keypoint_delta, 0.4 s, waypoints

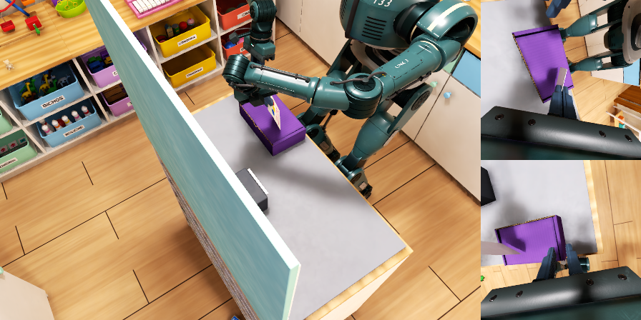R -7 917 901, -13 95 -28, -53 17 83, 20. L 27 871 744, 38 89 25, 92 -39 -3, 0. Base. Camera 1859, -5 85 53, 100 6 0

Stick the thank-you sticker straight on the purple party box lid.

R500500500 L505526513501472558516475545 B500500500
